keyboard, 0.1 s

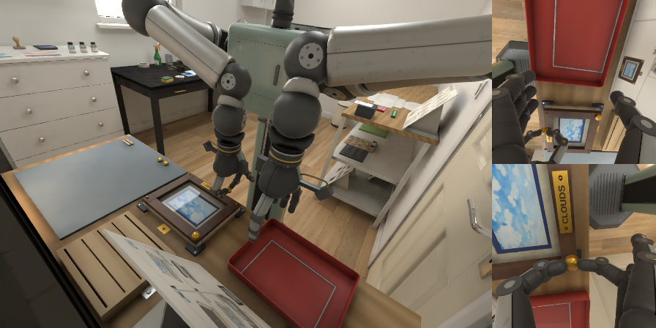R -4 430 496, 5 99 10, 60 -11 79, 12, tips 0 -18 128, 23 82 144, 0 12 130, -23 84 143. L 90 355 334, -1 100 -1, -60 -1 -80, 105, tips 0 62 145, 23 -60 147, 0 -61 146, -23 -60 147. Base. Camera 498, 6 56 83, 99 -11 0

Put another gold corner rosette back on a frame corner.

R> d6 f8 s4 x12
